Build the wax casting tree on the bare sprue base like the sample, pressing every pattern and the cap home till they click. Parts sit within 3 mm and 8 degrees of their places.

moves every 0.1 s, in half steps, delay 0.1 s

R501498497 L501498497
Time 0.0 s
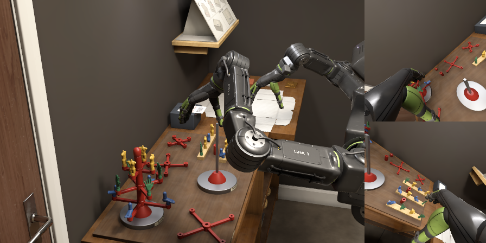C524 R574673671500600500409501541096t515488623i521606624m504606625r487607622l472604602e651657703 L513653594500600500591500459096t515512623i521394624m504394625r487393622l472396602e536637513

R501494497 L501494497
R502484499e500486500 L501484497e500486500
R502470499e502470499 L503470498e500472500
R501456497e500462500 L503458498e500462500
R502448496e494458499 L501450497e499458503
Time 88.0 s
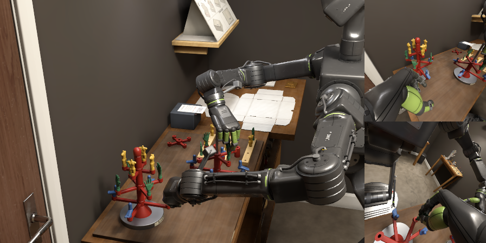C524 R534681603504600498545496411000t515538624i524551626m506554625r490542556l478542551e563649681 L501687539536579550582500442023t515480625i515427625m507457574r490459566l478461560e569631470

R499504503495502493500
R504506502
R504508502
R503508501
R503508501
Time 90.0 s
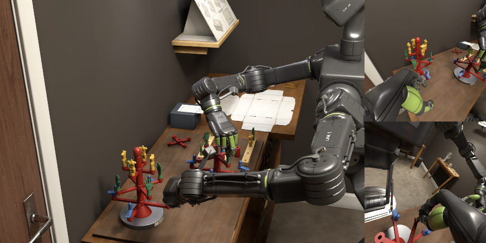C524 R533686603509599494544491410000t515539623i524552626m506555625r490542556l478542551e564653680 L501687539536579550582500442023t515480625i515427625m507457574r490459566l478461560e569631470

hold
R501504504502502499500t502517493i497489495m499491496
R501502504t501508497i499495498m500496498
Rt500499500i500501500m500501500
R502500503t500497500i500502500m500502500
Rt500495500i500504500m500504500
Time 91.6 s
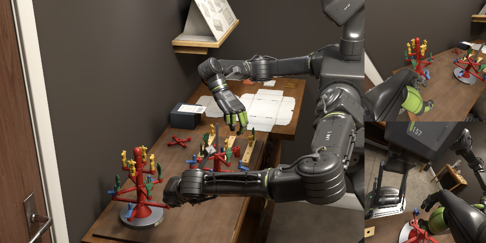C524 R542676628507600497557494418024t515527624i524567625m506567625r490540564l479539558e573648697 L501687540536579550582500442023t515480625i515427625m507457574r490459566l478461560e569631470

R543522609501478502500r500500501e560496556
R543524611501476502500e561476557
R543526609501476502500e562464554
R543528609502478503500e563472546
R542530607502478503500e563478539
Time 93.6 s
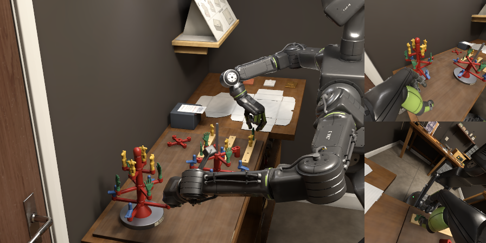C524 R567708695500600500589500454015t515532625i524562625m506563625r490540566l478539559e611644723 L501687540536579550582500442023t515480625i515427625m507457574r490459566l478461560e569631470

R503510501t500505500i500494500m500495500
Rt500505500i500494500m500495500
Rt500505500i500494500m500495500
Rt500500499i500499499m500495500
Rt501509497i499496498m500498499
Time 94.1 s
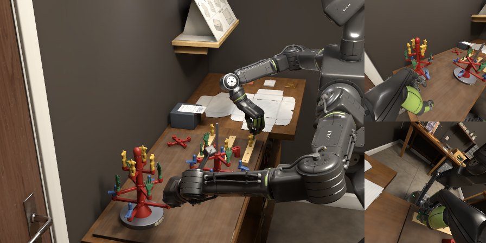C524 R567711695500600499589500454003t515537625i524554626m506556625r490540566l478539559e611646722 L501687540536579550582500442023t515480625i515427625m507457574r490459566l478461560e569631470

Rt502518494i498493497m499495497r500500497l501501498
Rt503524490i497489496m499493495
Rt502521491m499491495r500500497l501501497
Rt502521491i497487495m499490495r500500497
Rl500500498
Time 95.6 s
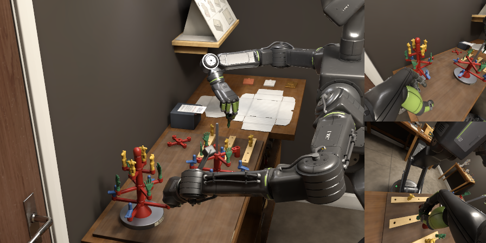C524 R539691687501600499555499417000t515540624i525553626m507556625r490541557l478541552e594641716 L500687540536579550582500442023t515480625i515427625m507457574r490459566l478461560e569631470

R404468435501566502500r500501499e452492470
R415472423501566502500e463494475
R426474410499566503500e472494480
R440476398501568504500
R457478391501568504500
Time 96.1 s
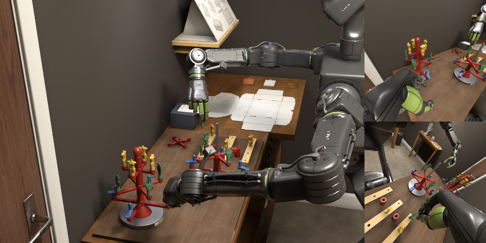C524 R513682667501600500496500400000t515539624i525553626m507556625r490543556l478542551e582639708 L501687539536579550582500442023t515480625i515427625m507457574r490459566l478461560e569631470

R474480382499566503500
R487484380499562503500e476476483
R499488379499558503500e472474478
R510490381499554503500t504521492
R519494380499554503500
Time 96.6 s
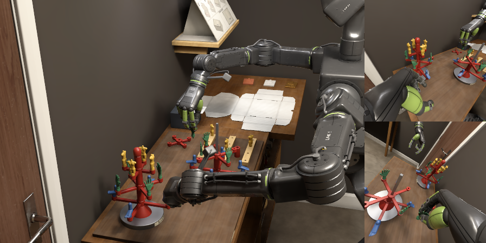C524 R505678636501600501439501421000t515539624i525553626m507556625r490543556l478542551e575634704 L501687539536579550582500442023t515480625i515427625m507457574r490459566l478461560e569631470

R521498386498552501500
R519510414497540502500
R512520450498528501500
R506516481498516501500
R505504497
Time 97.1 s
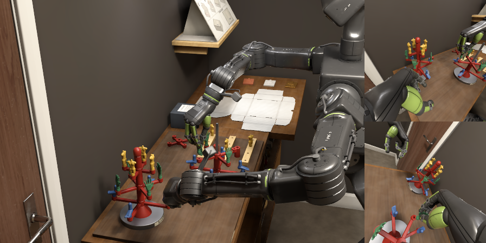C524 R509680610500600501413500451000t515540624i525553626m507556625r490543556l478542551e565633690 L501687539536579550582500442023t515480625i515427625m507457574r490459566l478461560e569631470

hold
hold
hold
R505498504498506508500
R509498506495514518500
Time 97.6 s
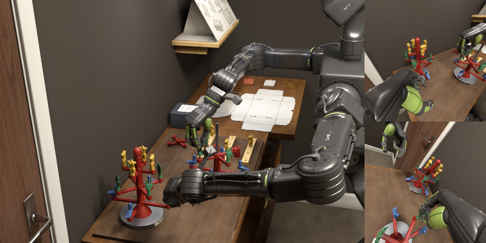C524 R509681609500600500412500453000t515540624i525553626m507556625r490543556l478542551e564634690 L501687540536579550582500442023t515480625i515427625m507457574r490459566l478461560e569631470

R509500503496510515500e507506510
R506502501
R501504502
R503508501
R503510501
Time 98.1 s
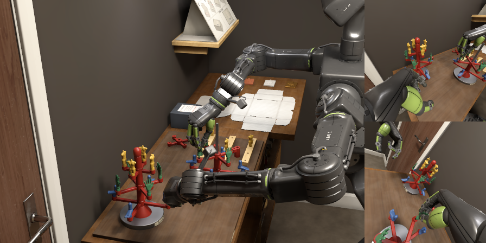C524 R510682610490600498409491459000t515540624i525553626m507556625r490543556l478542551e566635692 L501687539536579550582500442023t515480625i515427625m507457574r490459566l478461560e569631470

R504508502
R504508502
R503508501
R503508501
R504510502
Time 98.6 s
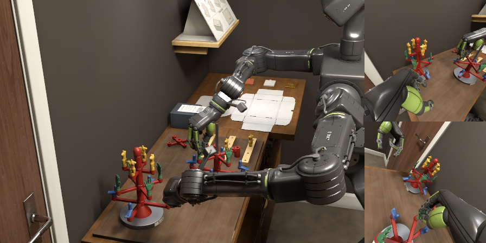C524 R510685610491600498409491459000t515540624i525553626m507556625r490543556l478542551e566637692 L501687540536579550582500442023t515480625i515427625m507457574r490459566l478461560e569631470

R504512502
R504514502t505521491i496487494
R504518502
R505520504
R503522505
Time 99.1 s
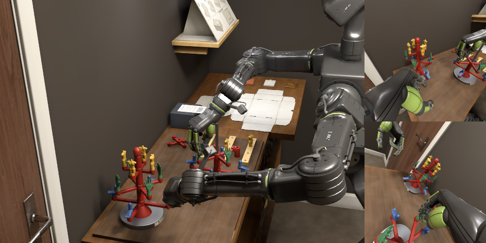C524 R510686609490599498409490459000t515540624i525553625m507556625r490543556l478542551e566638692 L501687539536579550582500442023t515480625i515427625m507457574r490459566l478461560e569631470

R505528504
R507532503t502520492i496489496
R501498502500500500500
hold
hold
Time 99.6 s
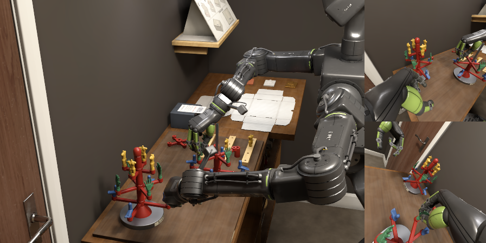C524 R510685609489599498409489459000t514540624i525553626m507556625r490543556l478542551e566638692 L501687539536579550582500442023t515480625i515427625m507457574r490459566l478461560e569631470

hold
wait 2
R501502502t502516494i497492497m499493497
R501500502t501506498i499497499m500498499
Rt500499500i500501500m500501500
R501498502t500497500i500503500m500503500
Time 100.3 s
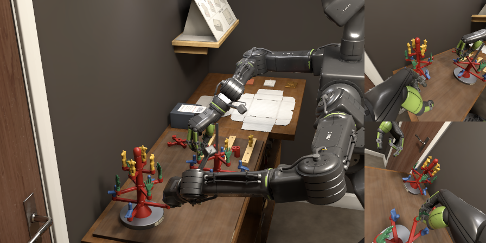C524 R509685609489599498409489459001t514539624i524553626m506556625r490543556l478542551e566639692 L501687539536579550582500442023t515480625i515427625m507457574r490459566l478461560e569631470

Rt500495500i500505500m500505500
R501492502t501488500i500514499m500512500r500500503l501498503
R504472502i500511499m500508500r500499504l500499503
R504450509500502500500t501494500r500498507l500498505
R504444541501508497500t500499500r500499504l500499503
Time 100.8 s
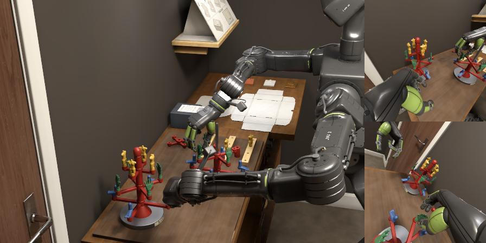C524 R509682610489599498409489459025t515527624i524566625m506567625r490542559l478541554e566637692 L501687539536579550582500442023t515480625i515427625m507457574r490459566l478461560e569631470

R506452576501516497500r500501503e530468543
R507476605499520496500r500500502l501500502e546476560
R506502622499524496500i499499500r500500502
R508524624500526493500
R506530618500524493500r500499501l500500502
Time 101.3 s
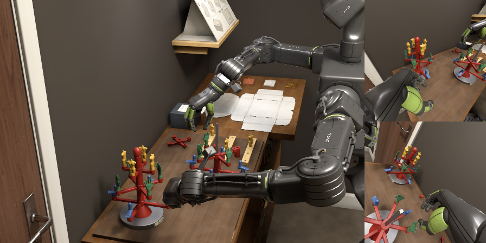C524 R510676635492600499403492476025t515527624i524566625m506567625r490541564l479540558e576632705 L501687540536579550582500442023t515480625i515427625m507457574r490459566l478461560e569632470

R505548613501524494500r500499501e558514542
R503560607499524496500r500499501e555520535
R504578590499522496500e542528522
R506590569499518496500
R504580541501514497500
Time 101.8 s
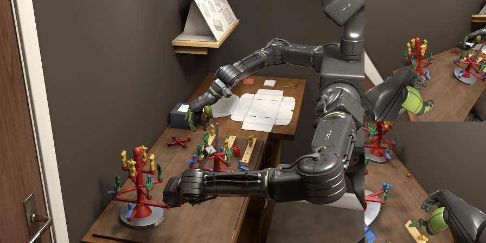C524 R511693663498600499400498498025t515527624i523566625m506567625r490540566l478539560e592637716 L501687540536579550582500442023t515480625i515427625m507457574r490459566l478461560e569631470

R501560516
R501534502500502500500
hold
hold
hold
hold
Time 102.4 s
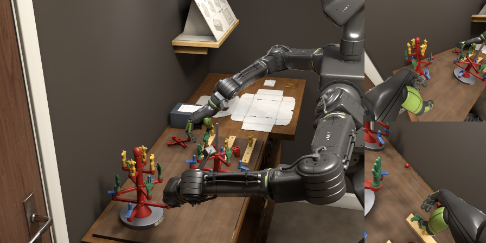C524 R511704666499600500400499503024t515527624i523566625m506567625r490540566l478539560e593643716 L501687539536579550582500442023t515480625i515427625m507457574r490459566l478461560e569631470

hold
R501498502
hold
R501498502
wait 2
R508514502500502500500t500505500i500497501m500496501
R513532501501502497500
R510532500501502497500t500505500i500496500m500495500
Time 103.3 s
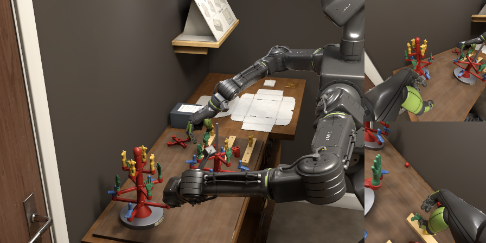C524 R512707666500600500400500504020t515529624i523565626m506565626r490540566l478539560e594644716 L501687539536579550582500442023t515480625i515427625m507457574r490459566l478461560e569631470

R503520501t500505500i500494500m500494500
R503508501t500504500i500494500m500494500
R503502501t500505500i500494500m500494500
Rt500505500i500493500m500494500
Rt500505500i500494500m500494500
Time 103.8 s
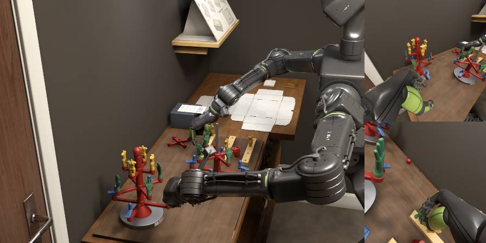C524 R512711666500600500400500504005t515536625i523556626m506556626r490540566l478539560e594647715 L501687539536579550582500442023t515480625i515427625m507457574r490459566l478461560e569631470

Rt500504498i500497498m500498498
Rt501513495i499495497m499495496r500501498l501500498
Rt502521492i498492496m499492495r500500497
Rt503521491i498491496m499491495r500500497l501500497
Rt503521492i497490496m499490495r500500497
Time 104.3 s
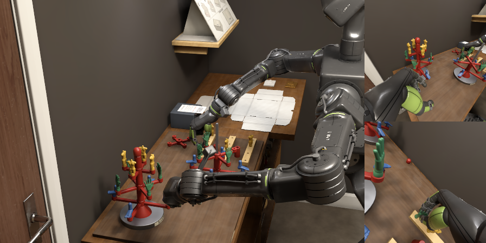C524 R512711666500600500400500504001t515538624i524555625m506555625r490540564l479540558e594647715 L501687539536579550582500442023t515480625i515427625m507457574r490459566l478461560e569631470

Ri497489496r500500497l500500498
R503494501r500500497l500500498
R503472501500498500500r500500497l500500498
R505446497500494500500e501468509
R518422480498488501500r500501497l500501498e504458512
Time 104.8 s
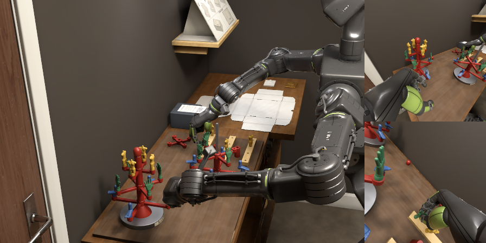C524 R513707666500600500400500503000t515539624i523555626m505554625r490540559l479540554e594646715 L501687539536579550582500442023t515480625i515427625m507457574r490459566l478461560e569631470

R533408460498480501500e506456513
R547412438500472500500
R555420425500468500500t502519492i498489495r499501499l500501498
R560436415500468500500
R564446410500466500500
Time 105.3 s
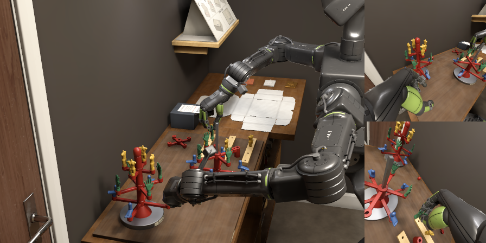C524 R523685651499600500402499480000t515539624i523554625m505554625r490541557l478541552e594635718 L501687539536579550582500442023t515480625i515427625m507457574r490459566l478461560e569631470

R567458407500466500500r500502499
R563472412500470500500e462486477
R548498435500478500500e468498478
R527518462499486498500e481512486
R514516485497492499500e495508496
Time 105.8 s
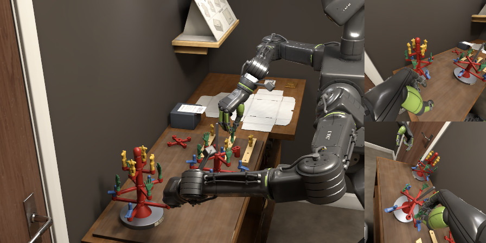C524 R539679629499600500411499455000t515539624i523554625m505554625r490543556l478542551e586631713 L501687539536579551582500442023t515480625i515427625m507457574r490459566l478461560e569631470

R506504498e499502496
hold
hold
hold
R503498501500500500500
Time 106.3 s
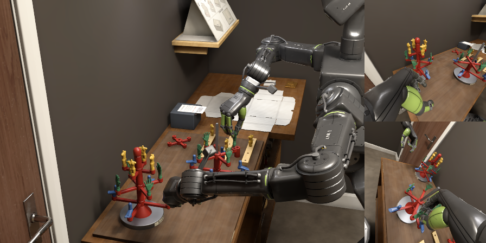C524 R539680628499600499412499453000t515539624i523554625m505554625r490543556l478542551e586633713 L501687540536579550582500442023t515480625i515427625m507457574r490459566l478461560e569631470

R502500499502500499500
R501502497503500498500
R499506498505500497500
R500508500t501519492m500491496
R503508501
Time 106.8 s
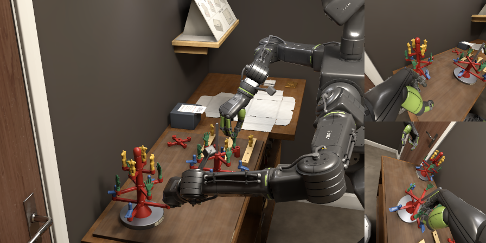C524 R539682627501600502412502453000t515539624i523554625m505554625r490543556l478542551e584633711 L501687539536579550582500442023t515480625i515427625m507457574r490459566l478461560e569631470

R504508502
R504510502
R503510501
R501508502
R501508502
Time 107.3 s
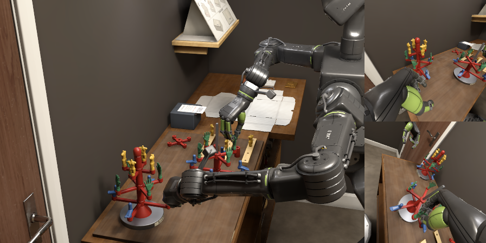C524 R539684627501600502412502453000t515539624i523554625m506554625r490543556l478542551e584635711 L501687540536579550582500442023t515480625i515427625m507457574r490459566l478461560e569631470

R501512502
R503514501
R503518501
R504522502
R502524503t503521492m499492496
